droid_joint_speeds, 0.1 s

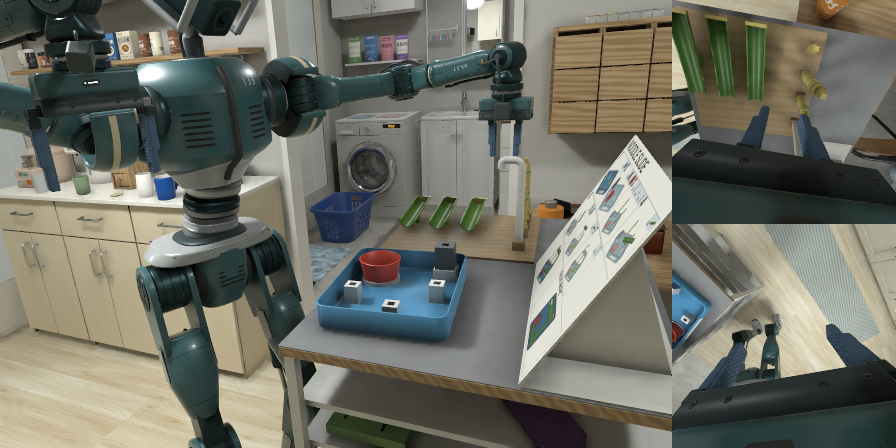R joints 135 65 -110 114 -65 102 -132, 368 -299 319, 0 0 -100, 0 -100 0, 110. L joints 98 86 -89 85 -90 99 -69, 388 557 203, -1 0 -100, 93 37 -1, 40. Torso joints 463. Base. Camera 1027 -459 423, -75 59 -31, 64 77 -8

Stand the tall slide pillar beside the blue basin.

[0.05, -0.02, 0.03, -0.04, 0.05, 0.07, 0.00, 0.00, 0.48, -0.30, -0.50, -0.80, 0.00, -0.01, -0.24, 0.63, -0.030, 0.000, 0.000, 0.00]
